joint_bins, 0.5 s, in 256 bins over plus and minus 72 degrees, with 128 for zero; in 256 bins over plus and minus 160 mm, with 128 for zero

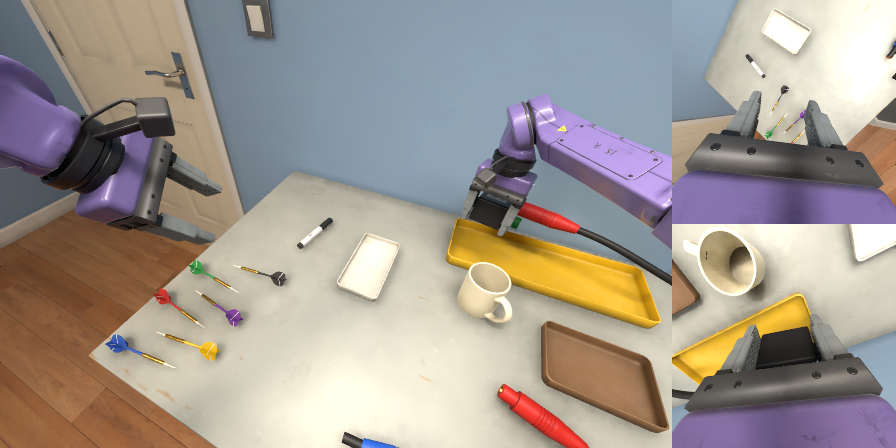R joints 118 42 64 64 76 114 -156, 635 -335 153, -5 5 -100, 68 73 0, 68. L joints 158 63 60 118 102 81 -66, 476 162 320, 39 -43 -81, -90 0 -43, 60. Torso joints 576. Base. Camera 180 -3 562, 74 -2 -67, -3 -100 0

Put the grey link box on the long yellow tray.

119 131 133 131 125 124 117 158 128 128 128 128 128 128 128 163 128 128 128 128
